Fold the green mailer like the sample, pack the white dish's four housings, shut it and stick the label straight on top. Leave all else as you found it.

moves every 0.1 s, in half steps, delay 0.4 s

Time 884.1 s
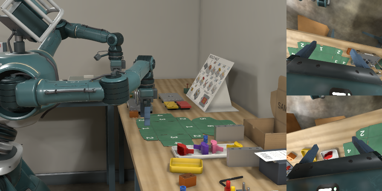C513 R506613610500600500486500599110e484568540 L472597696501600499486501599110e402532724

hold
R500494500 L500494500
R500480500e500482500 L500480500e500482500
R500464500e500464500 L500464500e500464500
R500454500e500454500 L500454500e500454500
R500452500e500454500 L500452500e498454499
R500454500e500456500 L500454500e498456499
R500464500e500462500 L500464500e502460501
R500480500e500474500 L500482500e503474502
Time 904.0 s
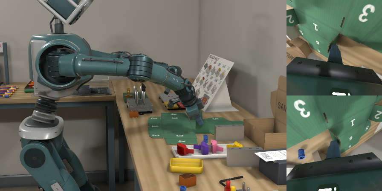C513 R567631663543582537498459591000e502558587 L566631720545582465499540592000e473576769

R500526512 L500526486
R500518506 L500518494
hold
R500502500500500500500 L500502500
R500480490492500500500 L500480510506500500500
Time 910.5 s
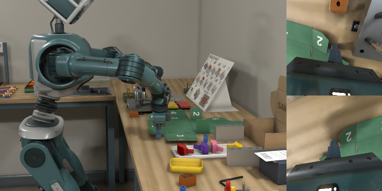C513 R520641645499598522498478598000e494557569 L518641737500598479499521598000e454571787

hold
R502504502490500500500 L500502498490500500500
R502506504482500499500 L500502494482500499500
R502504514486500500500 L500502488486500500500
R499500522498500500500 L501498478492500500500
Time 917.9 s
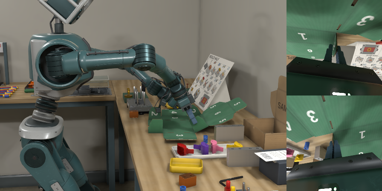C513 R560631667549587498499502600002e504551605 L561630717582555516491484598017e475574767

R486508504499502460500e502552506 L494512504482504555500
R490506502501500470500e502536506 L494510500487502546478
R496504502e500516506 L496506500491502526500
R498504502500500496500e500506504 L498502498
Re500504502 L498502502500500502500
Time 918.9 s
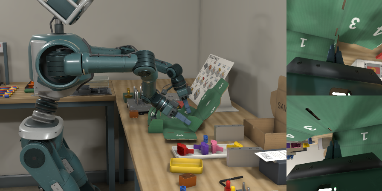C513 R555632669583554484512510599002e504558617 L559634719535594500499500600002e479567762

hold
R498498500500500502504
R492484498500500514500
R480466495501500524505
R448450492507494520500
R414446493512486512500e498450442
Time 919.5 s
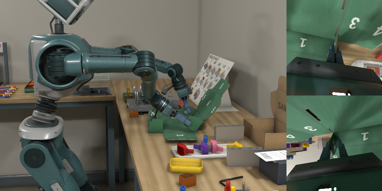C513 R555633668583553484512510599024e504559617 L559634719534594500499500600002e480567762

R394462491512486512500e496462450
R386484490510490514500e495474468
R388502491508492516500 L500502500
R402510493506492514500
R440510494504496510500
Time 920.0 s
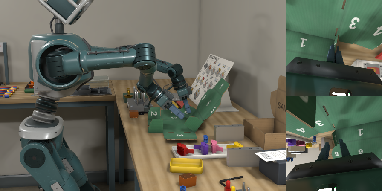C513 R544623667575565491506507600032e504549607 L559634719534594500499500600002e480566762

R478506499
R498502500
hold
hold
hold
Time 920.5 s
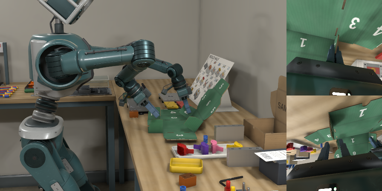C513 R519622665567574502498500600032e504547601 L559634719534594500499500600002e480567762

R500526502500500490500
R502550502501500478500e507540538
R504556502499500476500e507544542
R504544502501500480492e503538534
R502528502500500488500
R502512504500500496473
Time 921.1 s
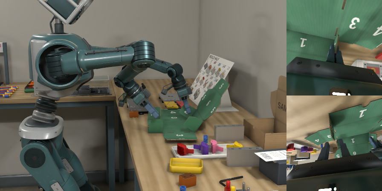C513 R518624665569573501498500600032e504549602 L559634719534594500499500600002e480567762

hold
R500500502
R502498502500500508500
R506496502499500520500
R512496500499500538500
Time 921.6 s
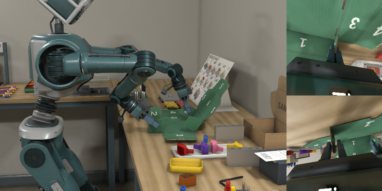C513 R519634666579562501498500600016e505558610 L559634719534594500499500600002e480567762

R518494499498500550500e495464452
R522496499498500560500e493466454
R524498499498502564500
R524500499500502564500
R524502499500502564500
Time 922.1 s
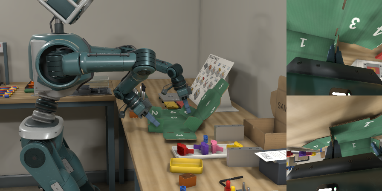C513 R520633667568573501498501600002e505555605 L559634719534594500499500600002e480567762

R522506501498502562500
R520508501498502560500
R516510502498500552500
R512510502499500542500
R506506502499500526500
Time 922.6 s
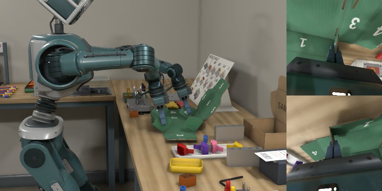C513 R527632666517599501497499600002e504552597 L559634719534594500499500600002e480567762

R502504500500500508500
R494500500499500480500
R486496500499500456500e497456456
R482496499502502442500e495442456
R480498497502502442518e495452472
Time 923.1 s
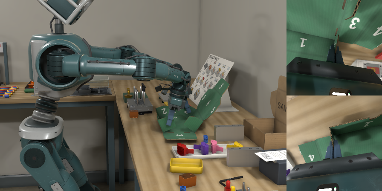C513 R531634666474596500498499600002e505562606 L559634719534594500499500600002e480567762

R484500500501500452500e496470488
R486502500501500462500e498480500
R488502500501500464500e500484506
R488508500501500462500e502492514
R490512500499500454500
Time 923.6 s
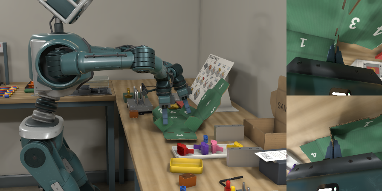C513 R527632666512599500498500600005e504552598 L559634719534594500499500600002e480567761

R490514498500500448500
R490512500502500446500
R490512500502500450500
R492508502501500464500
R496504502501500478500e501514526
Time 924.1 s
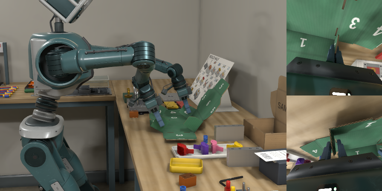C513 R524634666548588500498501600020e504549601 L559634719534594500499500600002e480566761

R500502500500500490500
hold
R500500500
hold
hold
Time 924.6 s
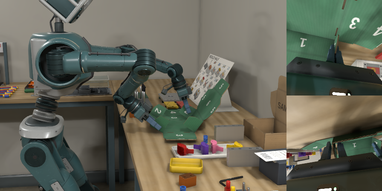C513 R522637666577564501498500600020e505557611 L559634719534594500499500600002e480566761

R500500502500500504500
R502498502500500508480
R502498502
R500500500500500502500
hold
R500500500500500504500
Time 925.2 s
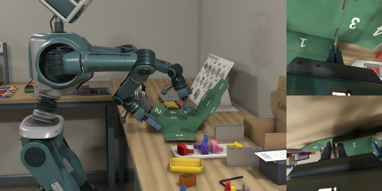C513 R521637666576565501498500600020e505557611 L559634719534594500499500600002e480566761

R502500500500500512500
R506500498499500522500
R510500498499500540500
R514500498498502556500e495468458
R516502496498502566500e495478466
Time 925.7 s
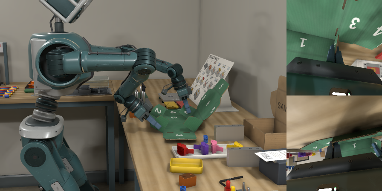C513 R522636667574567501498500600002e505556610 L559634719534594500499500600002e480566761

R518504499498502570500 L500502500500500498500
R518506499498502574500 L496502502500500494500
R518508501498500574500 L490502502500500486500
R516508500498500566500 L486504504501502470500
R512508500498500556500 L484506502501502454500
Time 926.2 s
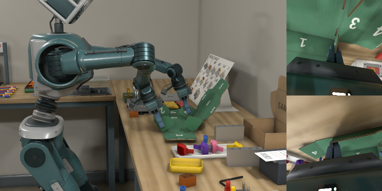C513 R525635667536593501498500600002e504550600 L559634719534594500499500600002e480566762

R506508502499500540500 L482508501502502448500
R502506502499500524500 L484510500501502452500
R500506500500500512500 L488512498501502458500
L490512496501500464500e478538513
L494512496501502474500
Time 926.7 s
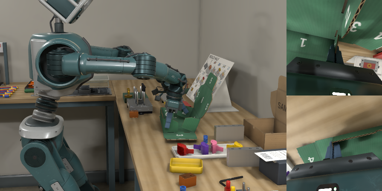C513 R529637666476597500499500600002e505560604 L556634719559581501499500600002e474568770

L496512496500502486500
L498510496500502492500
R500504500500500504522
R500502500500500502500
R502492498500502500500e500490496
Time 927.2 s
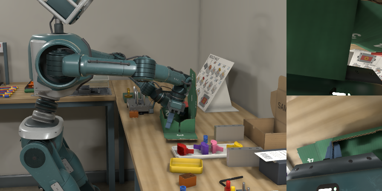C513 R530637667471596500498500600002e505563608 L553635719582557502498499600002e466577776

R514450492502502494500e502462484
R531412479504500486500e499440464
R540418443513502472500
R539446409523504461500
R535476389529504463500
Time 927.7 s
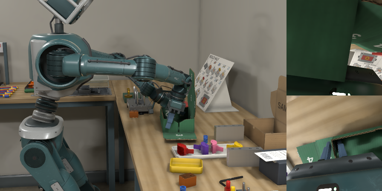C513 R530635666471596500499499600024e505562607 L553635719583556501499500600002e465578776

R530498387529504473476e444504360
R525530391518502485500
R521558403504500494500
R512590428482500503500
R505600454468500509500
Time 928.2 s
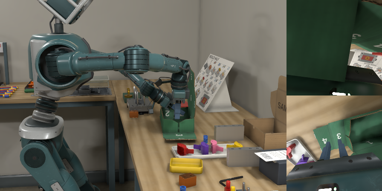C513 R540620646499598518499482598024e499551579 L553635719583556501500500600002e465578776

R501568480474498507500
Re511500518
R500502498
hold
hold
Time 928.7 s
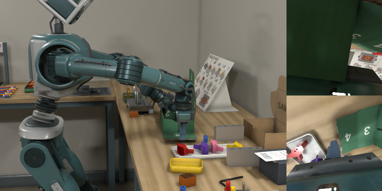C513 R543639626500600510498490600000e494558568 L553635719583556501500500600002e465578776

hold
R500512506494500500500
R500522514490500500500
R499518522
R501502528506500500510
R499476534546500501509
